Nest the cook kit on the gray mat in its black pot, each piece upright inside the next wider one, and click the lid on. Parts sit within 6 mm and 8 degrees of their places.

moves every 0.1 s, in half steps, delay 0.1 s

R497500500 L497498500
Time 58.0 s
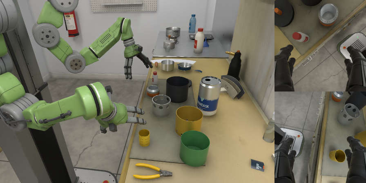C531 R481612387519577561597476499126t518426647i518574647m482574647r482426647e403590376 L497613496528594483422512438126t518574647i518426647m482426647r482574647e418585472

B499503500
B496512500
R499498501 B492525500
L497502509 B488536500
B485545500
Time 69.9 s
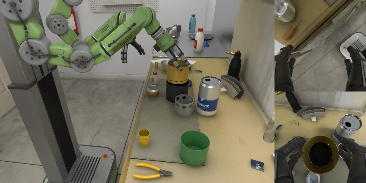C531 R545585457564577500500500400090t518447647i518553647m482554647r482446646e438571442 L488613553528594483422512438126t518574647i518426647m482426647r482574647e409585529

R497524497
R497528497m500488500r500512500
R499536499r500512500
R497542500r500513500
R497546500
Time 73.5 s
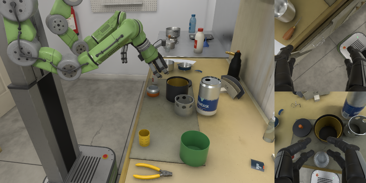C531 R525600464555583509496513401036t518472647i518524647m482524646r482476646e423580440 L488613553528594483422512438126t518574647i518426647m482426647r482574647e409585529

R476514508504500504500
R479514505503500503500
R482514505
R485512505501500501500
R490508502501500501500
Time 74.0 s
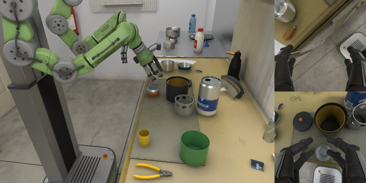C531 R519604466552585511495516401033t518475647i518524646m482524646r482476646e419582439 L488613553528594483422512438126t518574647i518426647m482426647r482574647e409585529

R492506500501500501500
R492506500501500501500
R492506500
hold
hold
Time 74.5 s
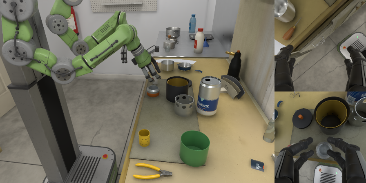C531 R517606467551585512494517402033t518475647i518525647m482525646r482475646e417582439 L488613553528594483422512438126t518574647i518426647m482426647r482574647e409585529

hold
R500512514t500505500i500495500m500495500r500505500
R502528527t500511500i500489500m500489500r500510500
R502540527t500503499i500496499m500496499r500504499
R503544520t500507498i500489497m500489497r500511497
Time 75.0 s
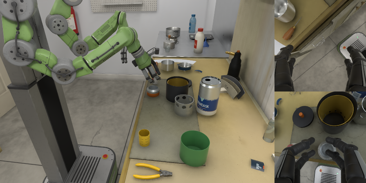C531 R517610471551585512494517402020t518482647i518519647m482519647r482481646e417583440 L488613553528594483422512438126t518574647i518426647m482426647r482574647e409585529

R500540511501502499500t500503500i500497500m500497500r500502500
R496532504t500503501r500502501
R497522500t500499501i500501501m500502501r500498501
R499516499t500505498i500491497m500492497r500508497
Rt500501500i500499500m500499500r500501500
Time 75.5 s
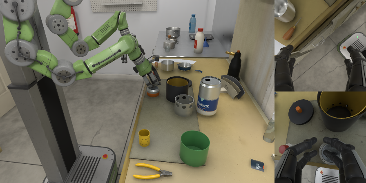C531 R518620473551585512493518402014t518485646i518514646m482515646r482485646e416586440 L488613553528594483422512438126t518574647i518426647m482426647r482574647e409585529

Rt500503499i500496499m500496499r500503499
Rt500506498i500492497m500492497r500508497
Rt500503501i500498502m500499502r500501502
Ri500499502m500500502r500500502
Rt500501502i500500503m500506503r500494503
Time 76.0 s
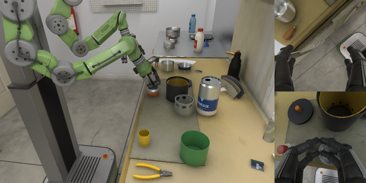C531 R518620473551585512494518402000t518491645i518507645m482509645r482490645e416586440 L488613553528594483422512438126t518574647i518426647m482426647r482574647e409585529

Rt500504501i500496501
Rt500505500i500496500
Rt500503499i500496498m500494499r500506499
Rt500507496i500488494m500485495r500514495
Rt500503498i500493497m500491498r500508498
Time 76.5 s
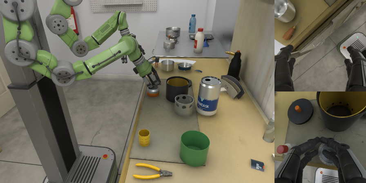C531 R518620473551585512494518402000t518493647i518506647m482510647r482489646e416586440 L488613553528594483422512438126t518574647i518426647m482426647r482574647e409585529

Ri500494498
hold
hold
R498484496500504500500i500495498r500504499
R500464492500508500500
R502446477500518500500
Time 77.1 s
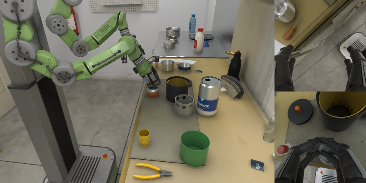C531 R518619473551585511492518402000t518493647i518506647m482506646r482492646e416586440 L488613553528594483422512438126t518574647i518426647m482426647r482574647e409585529

R507440460500530500500
R511448447500536500500
R514460442500538500500
R514472442499538501500
R514478442499538501500
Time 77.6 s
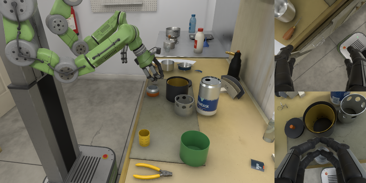C531 R521606461552585498467518407000t518493647i518506647m482506646r482493646e420582441 L488613553528594483422512438126t518574647i518426647m482426647r482574647e409585529

R513482443500538500500
R513484443500538500500t500503499i500496498
R511486445500538500500
R511488445500538500500t500502498
R511492445499538501500r500503499
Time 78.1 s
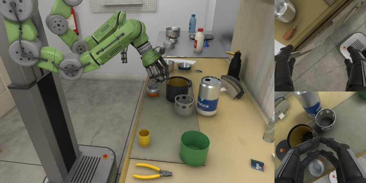C531 R525601445548586480436518425000t518493647i518506647m482506646r482493646e426579440 L488613553528594483422512438126t518574647i518426647m482426647r482574647e409585529

R513492443499538501500
R513492440499536499500i500496498
R514492439499536499500
R515492432500538500500
R519492425500536500500
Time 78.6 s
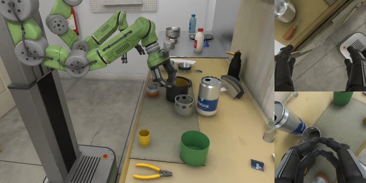C531 R529600429538586464414518452000t518492646i518505646m482506646r482493646e435575439 L488613553528594483422512438126t518574647i518426647m482426647r482574647e409585529

R522494413500530500500
R525494405500524500500
R527494399
R529494397
R527494396499500499500
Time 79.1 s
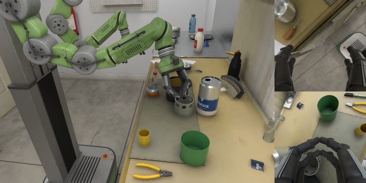C531 R536598404527586457405517475000t518492646i518505646m482506646r482493646e446569432 L488613553528594483422512438126t518574647i518426647m482426647r482574647e409585529

R527494399
R526492409
R522492422
R514494444
R509494464
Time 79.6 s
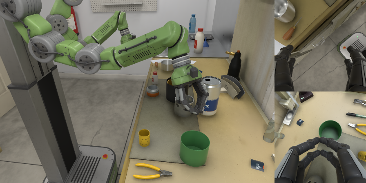C531 R543597378526586456404517476000t518492646i518505646m482506646r482493646e454563421 L488613552528594483422512438126t518574647i518426647m482426647r482574647e409585529

R504494484
R500496497
hold
hold
R491496524500494500500t500500499i500499499m500499499r500501499
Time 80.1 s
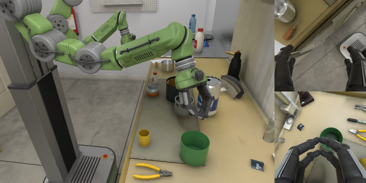C531 R545596373527586456405517475000t518492646i518505646m482506646r482493646e455562418 L488613553528594483422512438126t518574647i518426647m482426647r482574647e409585529

R481496551501488501500t500492500i500509500m500507500r500493500
R474498577503482503500t500483501i500519501m500516501r500485501
R468500594503476503500t500482501i500521501m500518501r500483501
R466504603504468504500t500488501i500515501
R467508601503464506500t500496500i500507500
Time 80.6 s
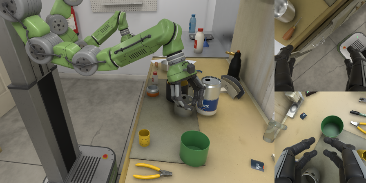C531 R540596389532587461409517463026t518478647i518520647m482518647r482481646e448567424 L488613552528594483422512438126t518574647i518426647m482426647r482574647e409585529

R470512596503462506500
R471514594504462504500
R471514591504462501500i500499500
R471514588503462500500t500501500
R471514588501462499500
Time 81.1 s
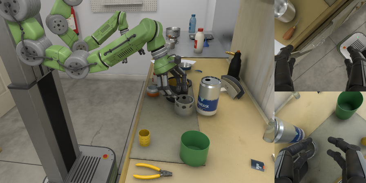C531 R533599416540588476427516434037t518474647i518526647m482525647r482475647e436574432 L488613553528594483422512438126t518574647i518426647m482426647r482574647e409585529

R471514591501462499500
R468516594501462499500
R467516596500464497500
R467516598500464494500
R467514598500466494500
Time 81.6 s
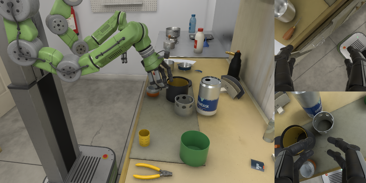C531 R525603442548587492454517413035t518475647i518525647m482525647r482475647e425579437 L488613553528594483422512438126t518574647i518426647m482426647r482574647e409585529

R470510590501474496500e471506513
R474508574501480496500e478504512
R479508554500486497500e486504509
R485504536501492499500e493504507
R492500517e497500503
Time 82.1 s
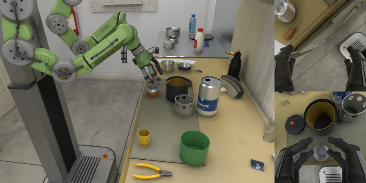C531 R518607464552585502476517404035t518475647i518525647m482525647r482475647e417582440 L488613553528594483422512438126t518574647i518426647m482426647r482574647e409585529

hold
R499498499500500500500
hold
R499500501t500503500i500496500m500497500r500503500
R502512513t500509500i500491500m500491500r500508500
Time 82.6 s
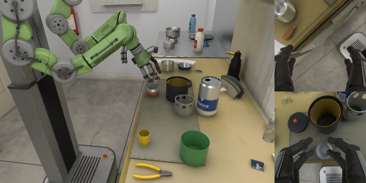C531 R517607467552585503477518404035t518475647i518525647m482525647r482475647e417582440 L488613553528594483422512438126t518574647i518426647m482426647r482574647e409585529

R505528524t500502499i500497499m500497499r500502499
R505542527t500506498i500490497m500490497r500509497
R503546523t500503500i500496500m500496500r500503500
R500540511t500503501
R497528503t500502501i500498501m500498501r500501501
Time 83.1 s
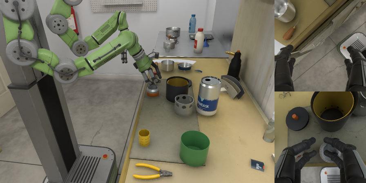C531 R519616473552586503477517404017t518483646i518516646m482516646r482483645e418584442 L488613553528594483422512438126t518574647i518426647m482426647r482574647e409585529

R496522499t500503500r500503500
R497516500t500505498i500492497m500493497r500507498
R499510499t500502500i500499500m500499500r500501500
R499502499t500502499i500497499m500497499r500502499
Rt500506498i500492497m500492497r500508497
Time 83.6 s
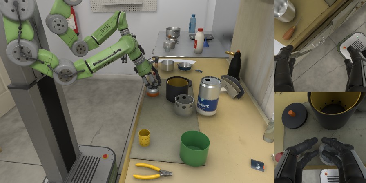C531 R518621473552585503477518404009t518487646i518511645m482512645r482487645e417585442 L488613553528594483422512438126t518574647i518426647m482426647r482574647e409585529

Rt500502501i500499501m500499501r500502501
Rt500502502i500499502m500499502r500501502
Rt500501502i500500502m500505502r500495502
Rt500504501i500497501
Rt500505500i500495500
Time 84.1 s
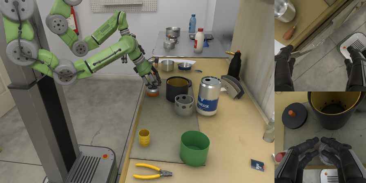C531 R518621473552585503477518404002t518491647i518509646m482511646r482487646e417585442 L488613553528594483422512438126t518574647i518426647m482426647r482574647e409585529

Rt500502499i500497499m500495499r500504499
Rt500506496i500491495m500487496r500513496
Rt500506496i500491495
Rt500503499i500496498m500496499r500505499
hold
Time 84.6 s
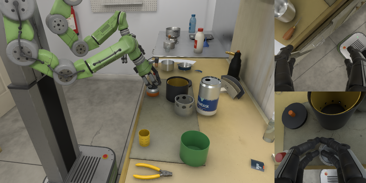C531 R519621473552585504477518404000t518493646i518506646m482509646r482490646e417585442 L488613553528594483422512438126t518574647i518426647m482426647r482574647e409585529

Rm500496499
R499496499
R497482497500504500500
R498464493499508499500
R504446476500518500500
R510436454500528500500
